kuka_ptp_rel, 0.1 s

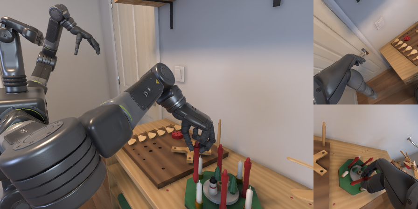R joints 137 76 -116 114 70 -90 72, 448 -431 172, 0 0 -100, 77 -63 0, 10, tips 15 33 124, 24 56 125, 6 59 125, -10 42 56, -22 42 51. L joints 152 57 -81 95 105 -115 42, 328 303 453, 0 0 -100, -100 0 0, 96, tips 15 12 123, 21 -106 124, 4 -106 125, -13 -107 122, -28 -104 102. Torso joints 249. Base. Camera 113 -785 437, 49 83 -27, 86 -52 -4

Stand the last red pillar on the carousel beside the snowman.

R: PTP_REL {A1 -0.04, A2 0.42, A3 0.05, A4 -0.01, A5 -0.17, A6 0.07, A7 -0.39}
R: GRIP(0.0)
